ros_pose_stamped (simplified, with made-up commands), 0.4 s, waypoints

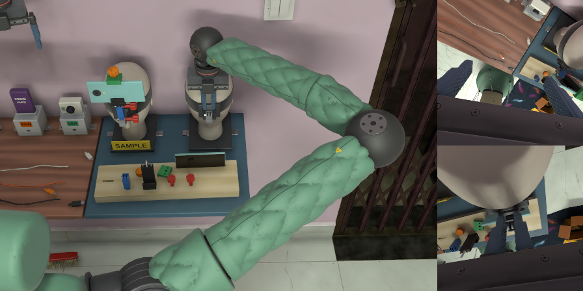R 652 -516 223, 1 0 -100, -26 -97 0, 13. L 770 -43 436, 0 0 -100, 0 -100 0, 110. Camera -385 -261 1184, 66 -18 -73, -27 -96 -1
right_pose: {position: {x: 0.6523, y: -0.5159, z: 0.2232}, orientation: {x: 0.991, y: -0.131, z: 0.004, w: 0.001}}
right_gripper: {position: 0.0133}
left_pose: {position: {x: 0.7700, y: -0.0430, z: 0.4362}, orientation: {x: -1.000, y: 0.000, z: 0.001, w: 0.002}}
left_gripper: {position: 0.1100}

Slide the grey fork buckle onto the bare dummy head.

right_pose: {position: {x: 0.6525, y: -0.5159, z: 0.2064}, orientation: {x: 0.991, y: -0.131, z: -0.001, w: -0.001}}
left_pose: {position: {x: 0.7705, y: -0.0431, z: 0.4365}, orientation: {x: -1.000, y: 0.000, z: 0.001, w: 0.001}}
